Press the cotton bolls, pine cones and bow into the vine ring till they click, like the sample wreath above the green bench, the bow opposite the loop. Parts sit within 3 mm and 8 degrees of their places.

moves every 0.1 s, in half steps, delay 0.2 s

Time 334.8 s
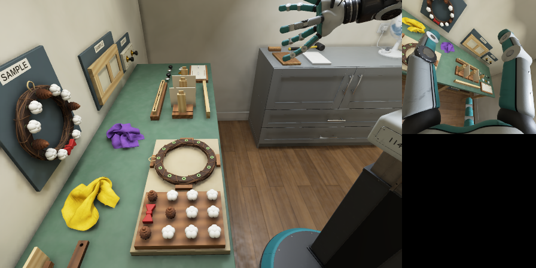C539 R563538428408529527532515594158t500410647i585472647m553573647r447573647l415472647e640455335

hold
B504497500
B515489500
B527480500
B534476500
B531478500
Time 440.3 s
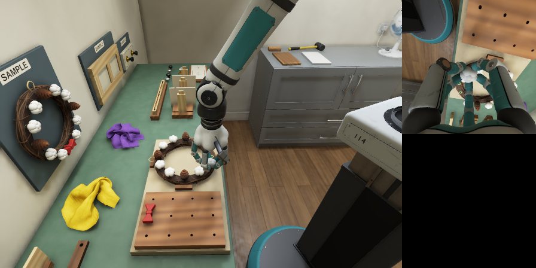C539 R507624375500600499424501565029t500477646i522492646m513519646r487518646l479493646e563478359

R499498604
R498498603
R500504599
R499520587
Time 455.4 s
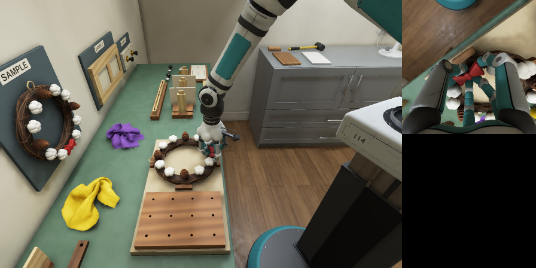C539 R509643403500600500400500498012t500482645i535489646m506510645r494510646l467490645e556493378

R504510498t500512493i481505493m491485489r511484487l517505493
R504510498t500504498i493502498m497495497r504494496l506502498
R503502499t500499500i500501500m500501500r500501500l500500501
Ri501500500r500501500l499500500
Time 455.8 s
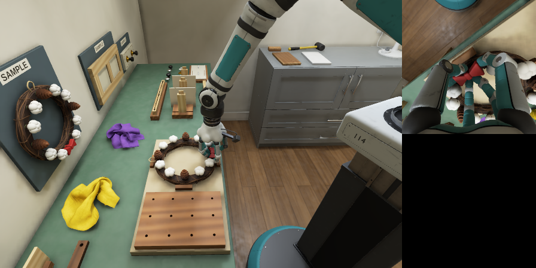C539 R509644403500600500400500499012t500482646i536489646m507510645r494510646l467490645e556494378

Rm500500499r500501500
Rt500499500i501500500m500500499l499500500
Rt500497500i503499500m502502500r498502500l497499500
Rt500490500i507498500m506508500r494507499l493498500
Rt500486500i512496500m512515500r488514499l487496500
Rt500485501i514495500m514517501r487517500l487495501
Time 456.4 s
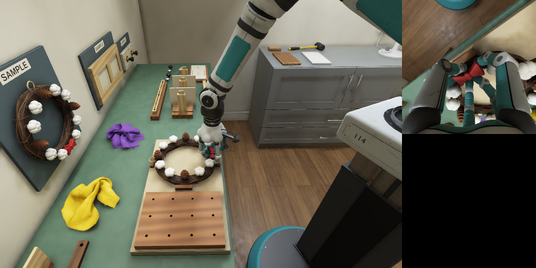C539 R509644403500600500400500498018t500479646i538488646m508513645r492512647l465489646e556495379

Rt500487501i512496501m512515502r487517501l488495501
Ri507497501l493497501
Ri502499500l497499500
Ri499500500l501500500
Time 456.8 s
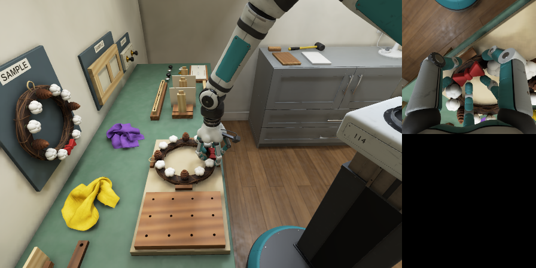C539 R509645403500600500400500498055t500463647i551484646m521529646r480528646l452484646e556495379

Ri498501500m501501500l502501500
Ri497501500l503501500
Ri497501500l503501500
Ri497501500l503501500
Ri497501500l503501500
Ri497501500l503501500
